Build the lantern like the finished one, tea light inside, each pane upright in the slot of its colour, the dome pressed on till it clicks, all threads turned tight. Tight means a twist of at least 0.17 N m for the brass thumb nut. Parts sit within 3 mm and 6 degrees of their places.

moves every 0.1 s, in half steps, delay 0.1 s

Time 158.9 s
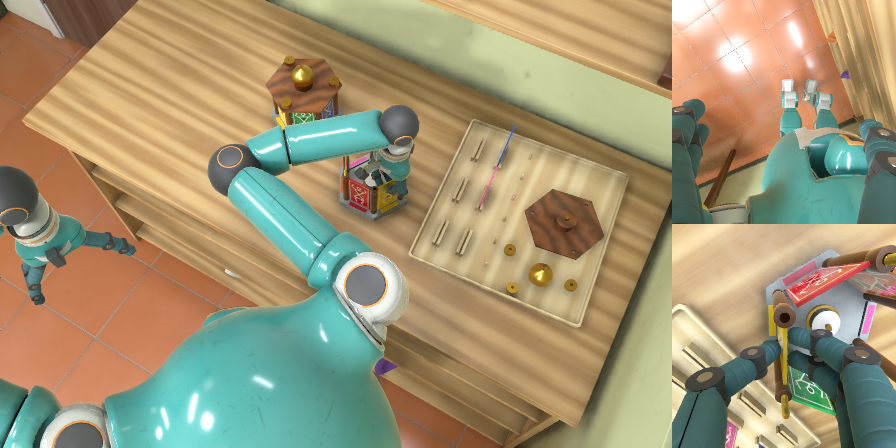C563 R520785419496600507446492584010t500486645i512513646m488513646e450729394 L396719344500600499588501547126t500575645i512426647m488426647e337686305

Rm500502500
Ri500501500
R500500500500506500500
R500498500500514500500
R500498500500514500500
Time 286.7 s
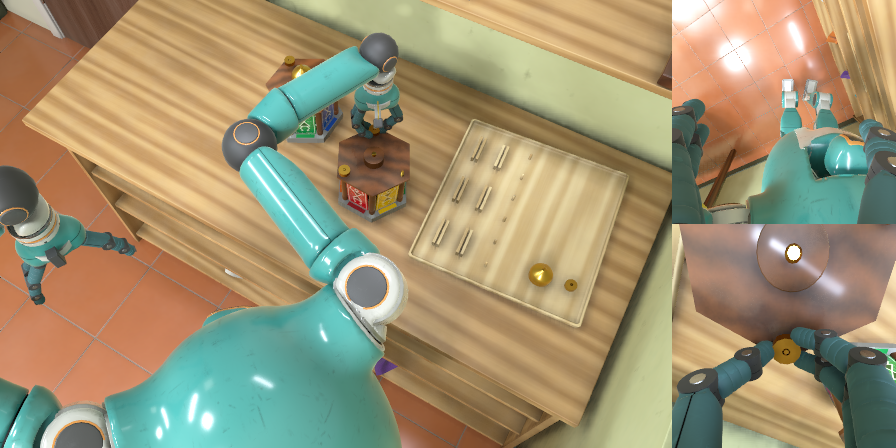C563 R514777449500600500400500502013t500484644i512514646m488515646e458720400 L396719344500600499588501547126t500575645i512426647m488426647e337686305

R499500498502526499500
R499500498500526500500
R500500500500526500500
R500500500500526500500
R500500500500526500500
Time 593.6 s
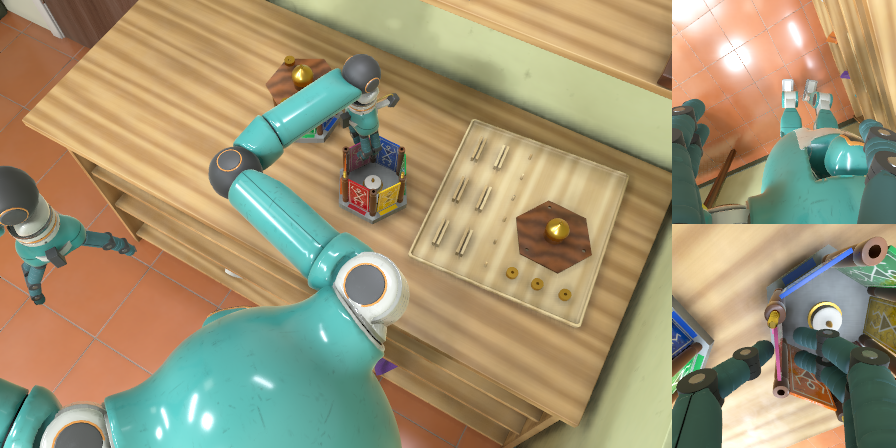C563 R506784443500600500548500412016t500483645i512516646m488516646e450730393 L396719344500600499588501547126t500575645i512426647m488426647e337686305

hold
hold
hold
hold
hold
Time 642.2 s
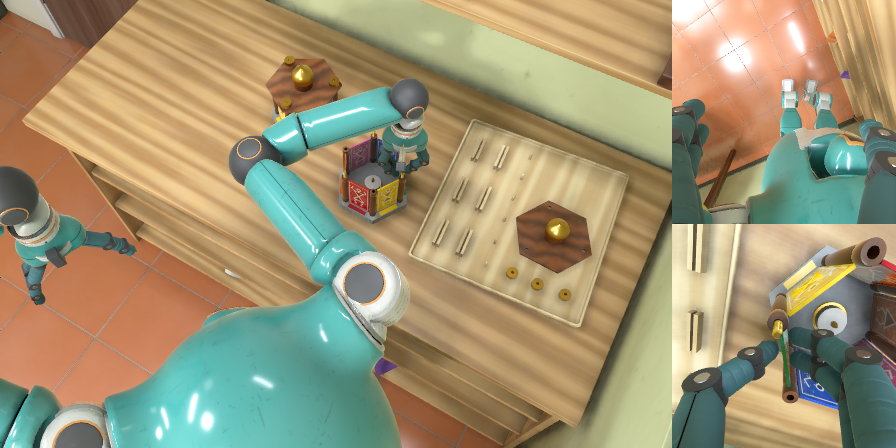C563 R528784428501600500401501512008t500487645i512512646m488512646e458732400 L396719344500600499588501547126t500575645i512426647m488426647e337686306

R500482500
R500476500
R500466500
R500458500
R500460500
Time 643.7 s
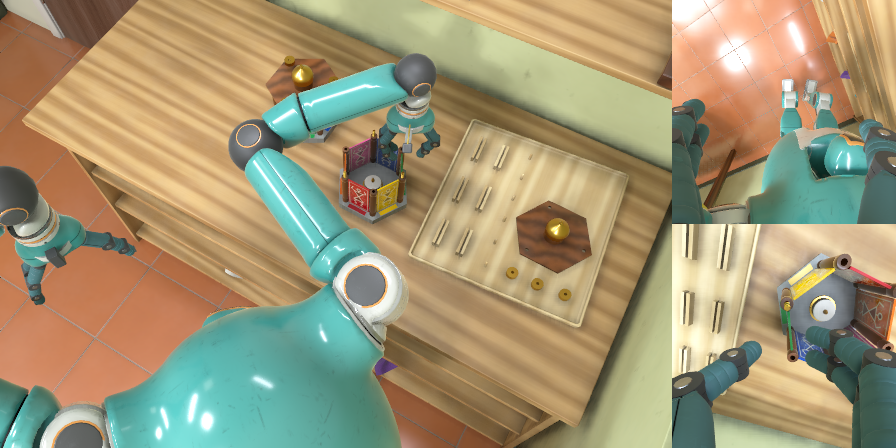C563 R532767427501600500400501507050t500465645i512533647m488533647e462722403 L396719344500600499588501547126t500575645i512426647m488426647e337686306

R596516465500476500500t500496500
R607526461500472500500
R611530461500470500500
R611532461500470500500
R612532458500470500500
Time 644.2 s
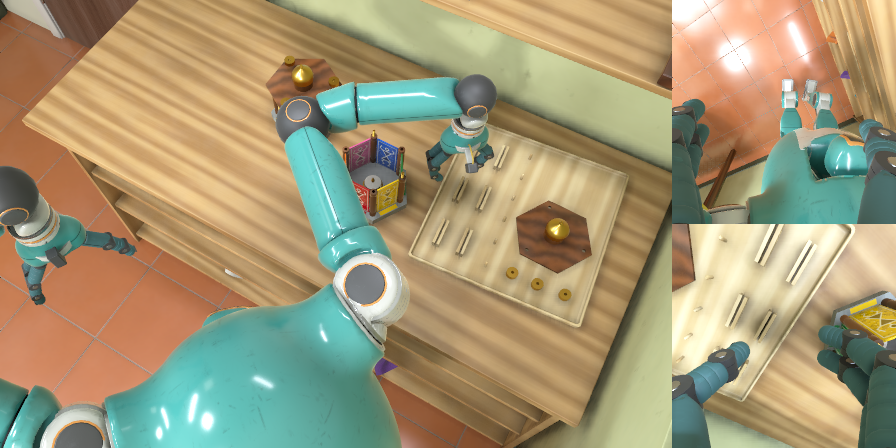C563 R563774416499600500402499479058t500462645i512537647m488537646e486721414 L396719344500600499588501547126t500575645i512426647m488426647e337686305

R612532458501472497500
R612532458501472497500
R611532461500470500500
R613532460500470500500
R612532458501472497500
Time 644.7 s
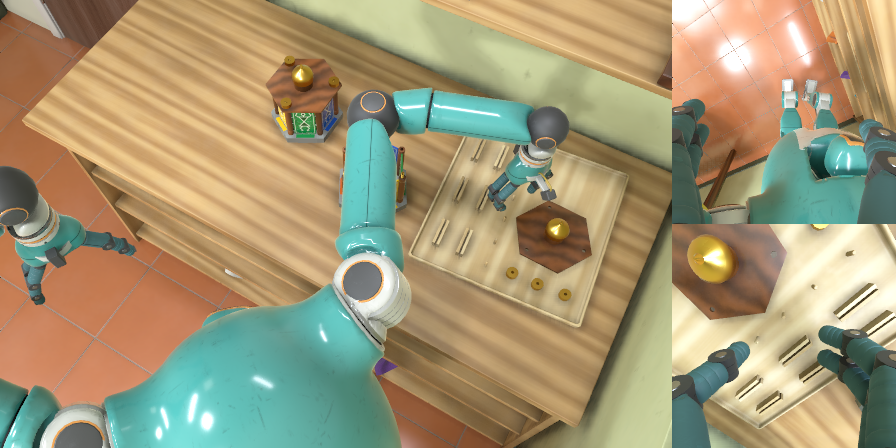C563 R591783406499600500411499455058t500462645i512537647m488537646e517725417 L396719344500600499588500547126t500575645i512426647m488426647e337686305

R607530461501472497500
R586524469500478500500
R559516478500484500500
R529508490
R508502498501498497500
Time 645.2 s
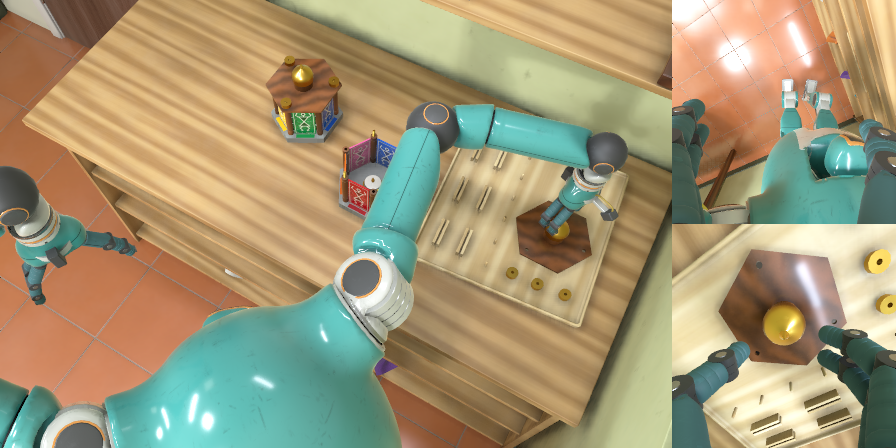C563 R611788399499600500420499440058t500462645i512537647m488537646e537727412 L396719344500600499588501547126t500575645i512426647m488426647e337686305

hold
hold
R496510498
R495524496
R496538498
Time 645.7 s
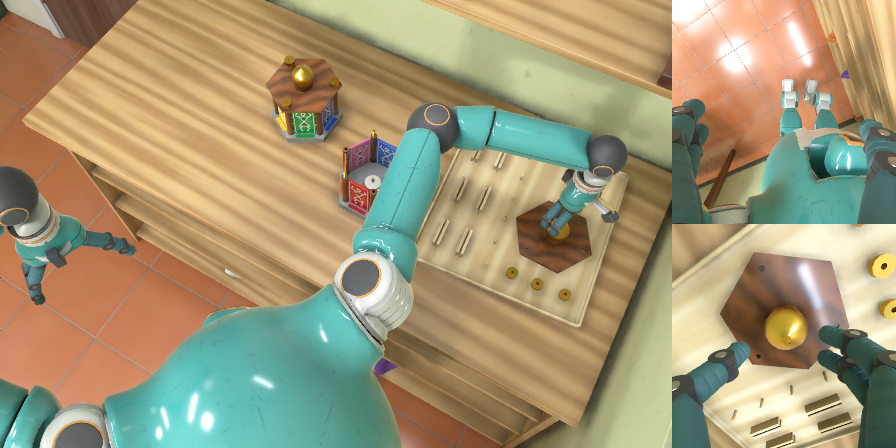C563 R610791398500600500420500440058t500462645i512537647m488537646e537728412 L396719344500600499588501547126t500575645i512426647m488426647e337686305

R497548499
R499552498
R500550500
R500540500
R500528500
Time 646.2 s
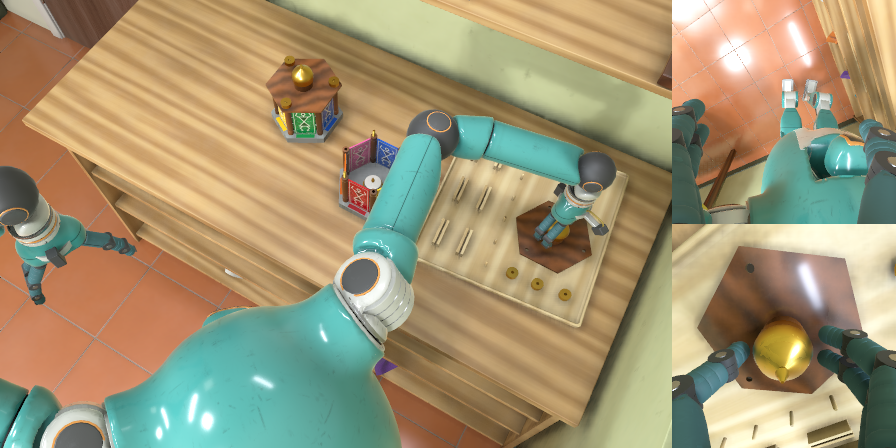C563 R610803398500600500420500440058t500462645i512537647m488537646e537733412 L396719344500600499588501547126t500575645i512426647m488426647e337686305

hold
R500504500
R500500500
hold
Rt500504500i500496500m500496500
Rt500505500i500495500m500495500
Ri500495500
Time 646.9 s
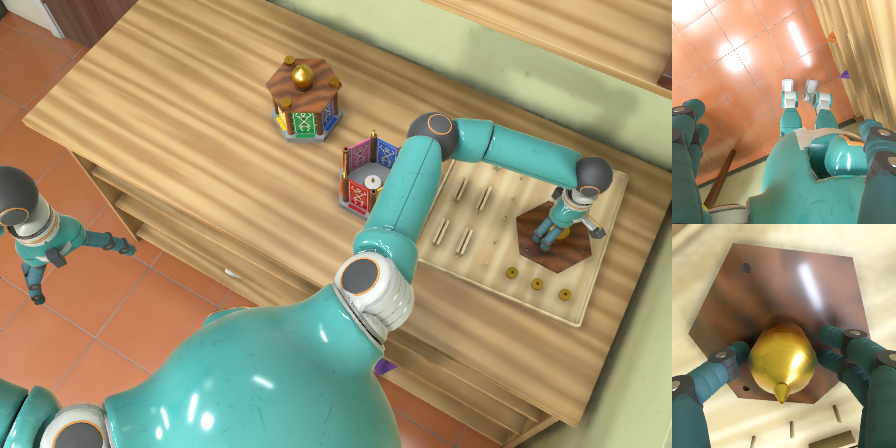C563 R610805398500600500420500440053t500464645i512535647m488535646e537734412 L396719344500600499588501547126t500575645i512426647m488426647e337686305

Rt500505500i500495500m500495500
Rt500505500i500495500m500495500
Ri500495500m500495500
Rt500505500i500495500m500495500
Rt500499500i500495500m500495500
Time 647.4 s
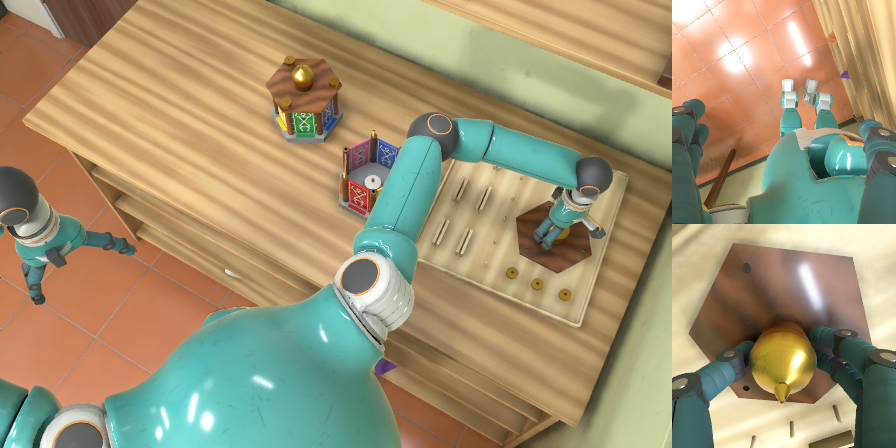C563 R610805398500600500420500440041t500470645i512528647m488528647e537734412 L396719344500600499588501547126t500575645i512426647m488426647e337686305

Ri500495500m500495500
Rt500501500i500499500m500499500
Rt500511498i500495499m500496499
Rt500520495i500490497m500490497
R500496500t500524492i500485495m500485495
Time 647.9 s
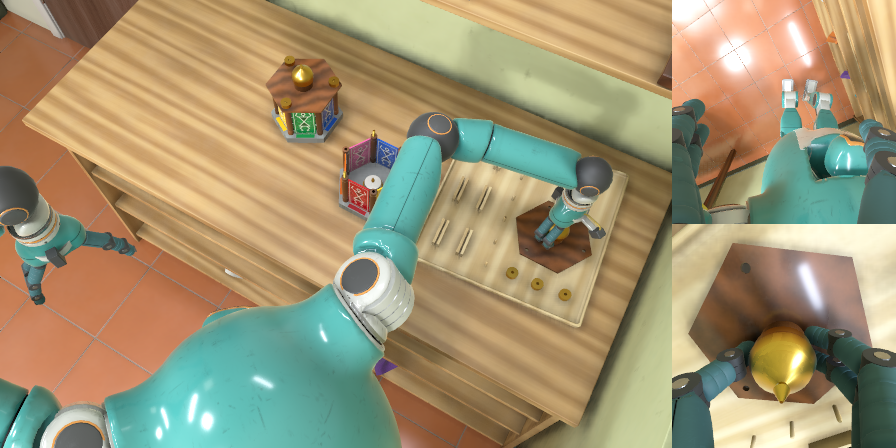C563 R610805398500600500420500440037t500471645i512525647m488526647e537734412 L396719344500600499588501547126t500575645i512426647m488426647e337686305

R500482500t500521493i500484495m500484495
R494466501t500521493i500482495m500482495
R473454509i500482494
R448448518
R421444527
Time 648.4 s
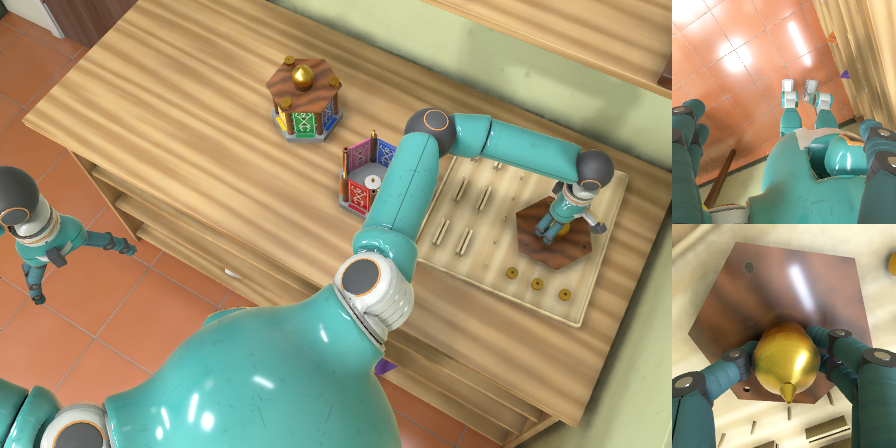C563 R604796400500600500420500440034t500474645i512525647m488526647e531729414 L396719344500600499588501547126t500575645i512426647m488426647e337686305

R402442534
R392442537
R392442537
R392444537
R392444537
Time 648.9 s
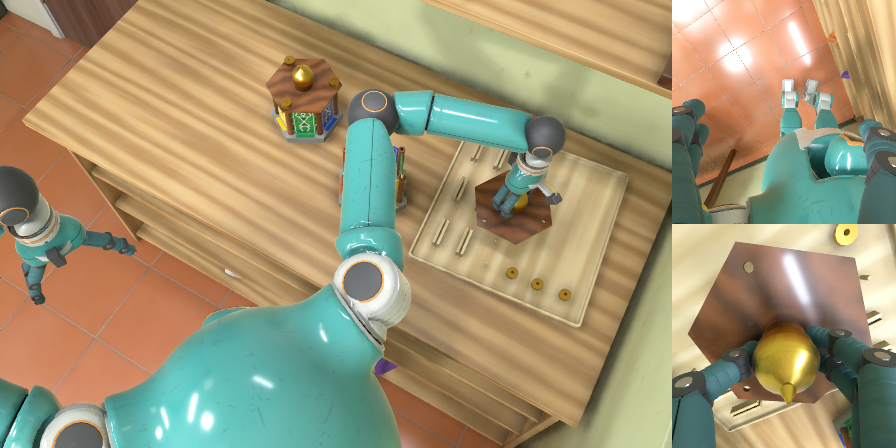C563 R576780410501600501420501440034t500474645i512525647m488526647e501721417 L396719344500600499588501547126t500575645i512426647m488426647e337686306

R390444538
R390446538
R390454538
R386460539
R383472538
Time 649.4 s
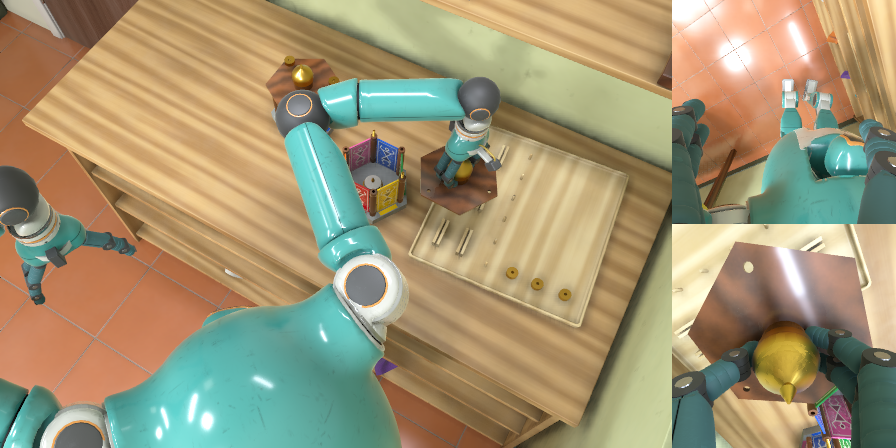C563 R549768419501600501420501440034t500474645i512525647m488526647e471716408 L396719344500600499588501547126t500575645i512426647m488426647e337686306

R382484541
R384492540
R390496538499498503500
R415504529
R442516520
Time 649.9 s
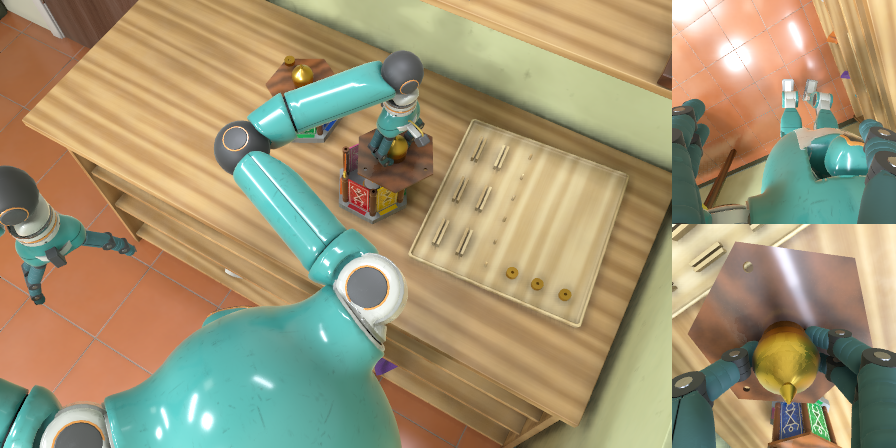C563 R517765429500600500420500440034t500474645i512525647m488526647e451718394 L396719344500600499588501547126t500575645i512426647m488426647e337686305

R471526510
R490528503
R500518500
hold
hold
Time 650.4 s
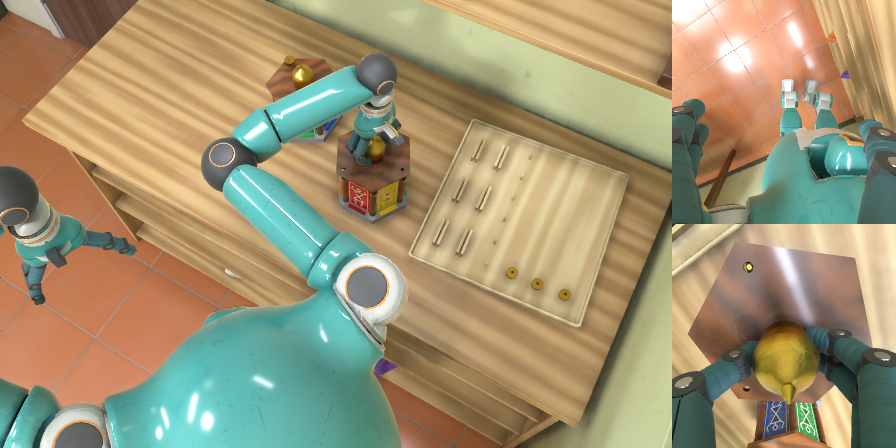C563 R513770430500600500420500440034t500474645i512525647m488526647e449722392 L396719344500600499588501547126t500575645i512426647m488426647e337686305

hold
R500500500499500503500
R501502502498498504500
R503502501
R502502499
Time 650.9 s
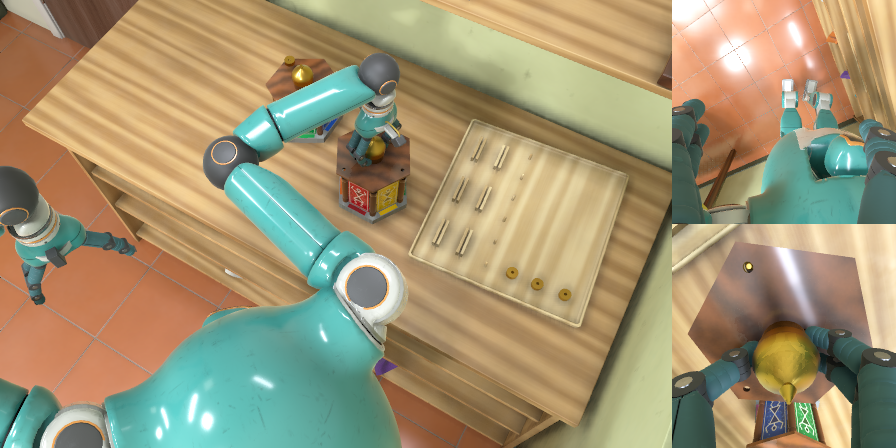C563 R513770431498600499421498439034t500474645i512525647m488526647e450722393 L396719344500600499588501547126t500575645i512426647m488426647e337686305

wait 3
R500500500
hold
R500502500
hold
R500502500
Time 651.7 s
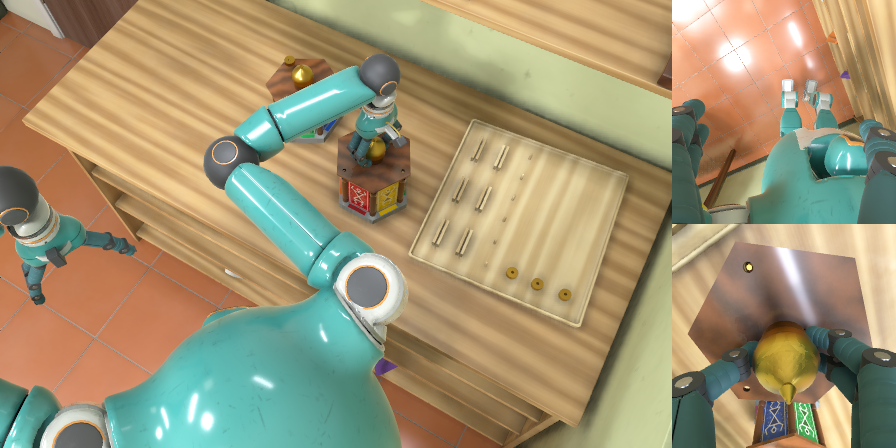C563 R513771430498600499421498439034t500474645i512525647m488526647e450722393 L396719344500600499588501547126t500575645i512426647m488426647e337686305

R500502500
R500502500
R500502500
R500502500
R500504500
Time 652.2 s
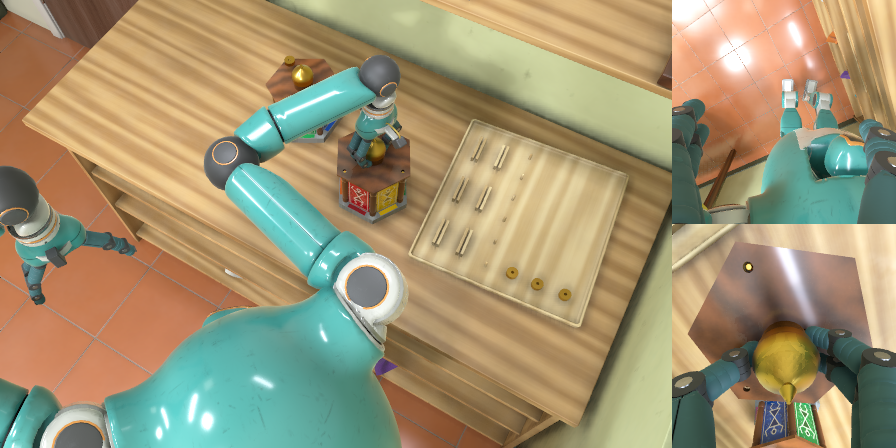C563 R513772431498600499421498439034t500474645i512525647m488526647e450723393 L396719344500600499588501547126t500575645i512426647m488426647e337686305

R500506500
R500506500
R500506500
R501508497
R501508497
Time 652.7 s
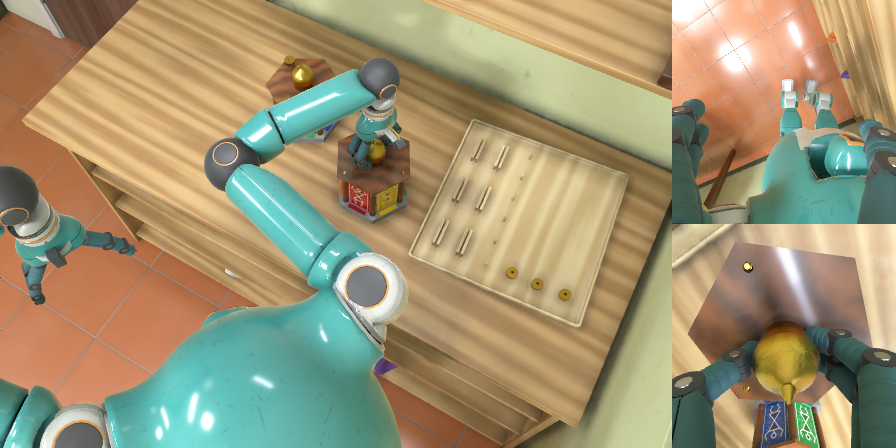C563 R513774430498600499421498439034t500474645i512525647m488526647e450724393 L396719344500600499588501547126t500575645i512426647m488426647e337686305

R500506500
R498506501
R500506500
R500504500
R500502500
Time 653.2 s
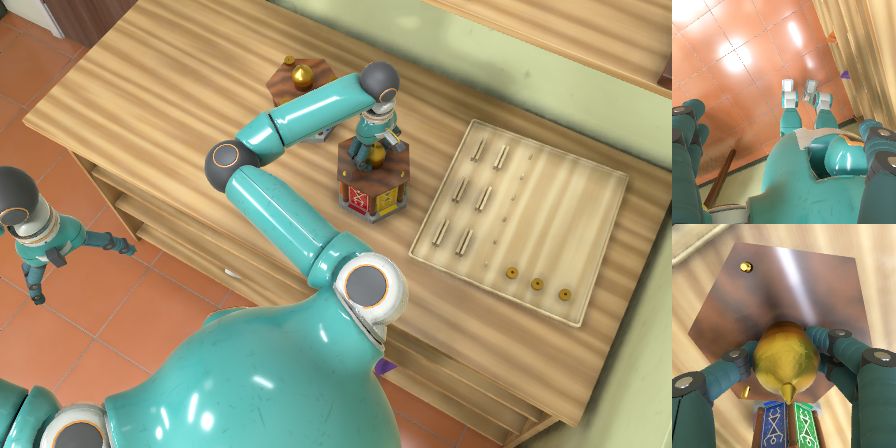C563 R513776430498600499421498439034t500474645i512525647m488526647e450725393 L396719344500600499588501547126t500575645i512426647m488426647e337686305

hold
R500502500
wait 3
Rt500510497i500491497m500491497
Rt500499500i500499500m500499500
Rt500499500i500501500m500501500
Rt500498500i500503500m500503500
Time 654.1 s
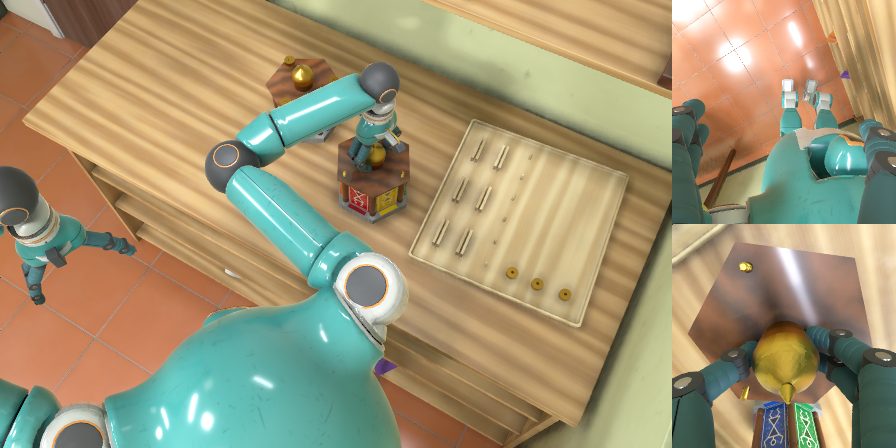C563 R513776430498600499421498439038t500471645i512527647m488527647e450725393 L396719344500600499588501547126t500575645i512426647m488426647e337686305

Rt500497500i500504500m500504500
Rt500492500i500509500m500509500
Rt500490500i500510500m500510500
hold
hold
hold
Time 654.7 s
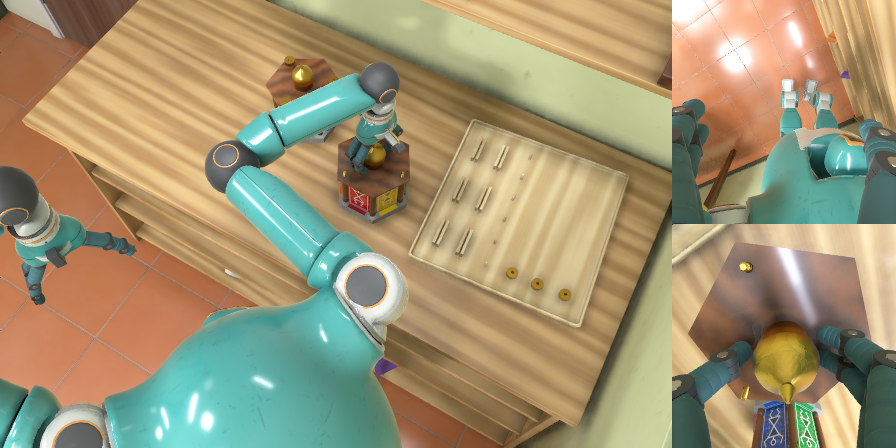C563 R513776431498600499421498439058t500461645i512537647m488537647e450725393 L396719344500600499588501547126t500575645i512426647m488426647e337686305

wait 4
R500498500
hold
R500496500
R500492500
R500478500
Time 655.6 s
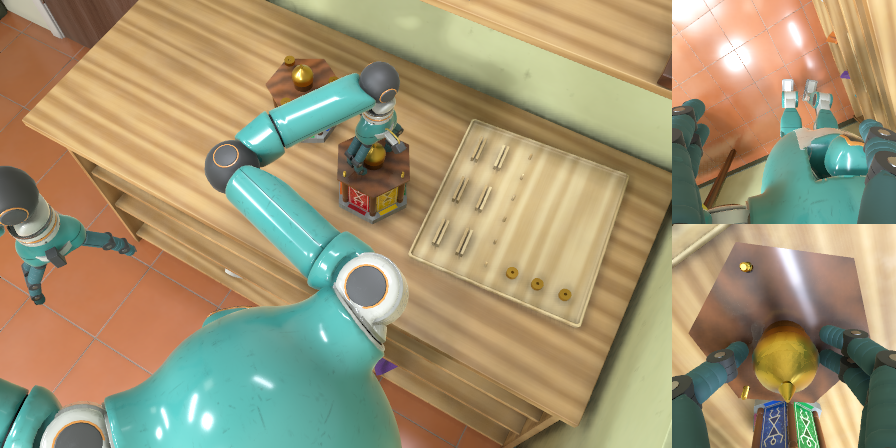C563 R513775430498600499421498439060t500461645i512538647m488538647e450725393 L396719344500600499588501547126t500575645i512426647m488426647e337686305

R500456500
R500436500
R502424499500498500500e505432497
R509436495500494500500e507428496
R521468485500488500500e510456501
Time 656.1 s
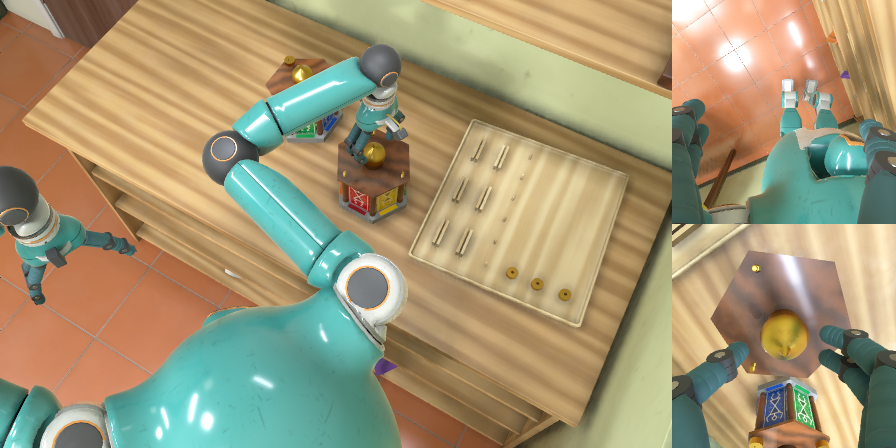C563 R513760430498600499422498438060t500461645i512538647m488538647e451712393 L396719344500600499588501547126t500575645i512426647m488426647e337686306

R543506470499478498500e516486512
R566534455501468497500
R582550443502462499500
R590558436502458499500
R580552442501460497500
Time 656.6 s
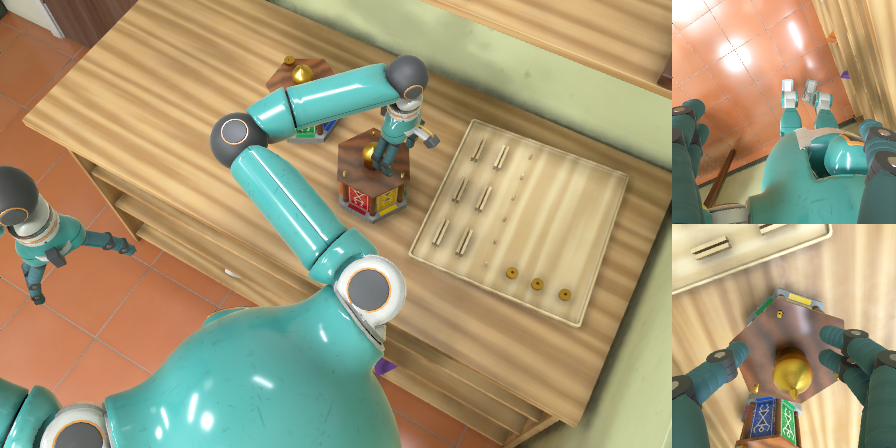C563 R532768417499600500444499417060t500461645i512538647m488538647e459711400 L396719344500600499588501547126t500575645i512426647m488426647e337686306

R558538457501470497500
R535522473501482497500
R515510489499492498500
hold
hold
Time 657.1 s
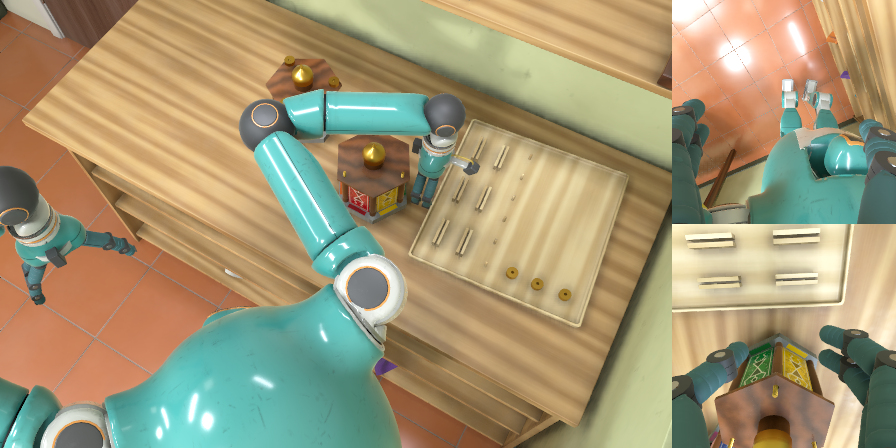C563 R540774411500600500457500410060t500461645i512538647m488538647e466713405 L396719344500600499588501547126t500575645i512426647m488426647e337686306

hold
R502492499t500508501i500492500m500492500
R506486494t500512501i500488500m500488500
R519496484t500512500i500488500m500488500
R537512472t500505500i500497500m500496500
